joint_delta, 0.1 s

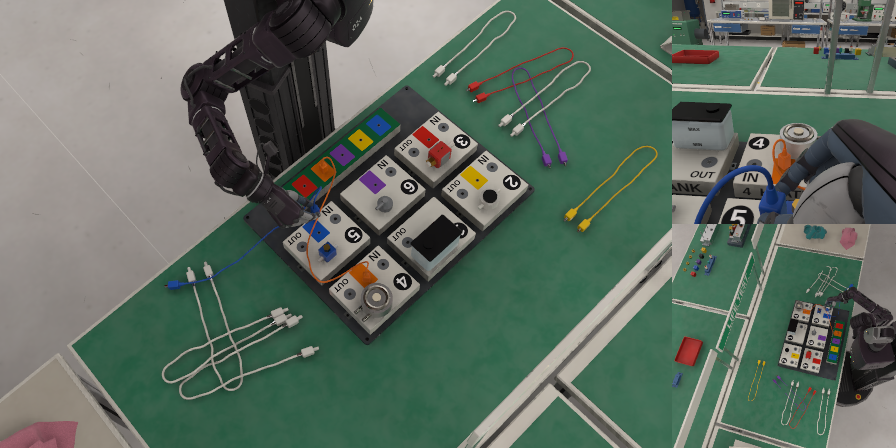R joints -48 12 69 127 88 -66 7, 193 -389 155, 40 50 -76, 81 -58 5, 4, tips 13 27 104, 13 51 105, 6 38 53, -8 36 47, -19 35 43. Torso joints 736. Base. Camera 614 -943 1486, -24 37 -90, 89 46 -5

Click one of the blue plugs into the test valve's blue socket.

R528486437419483509431496t501511497i501489496m500500500r500499500l500500500 B500500500
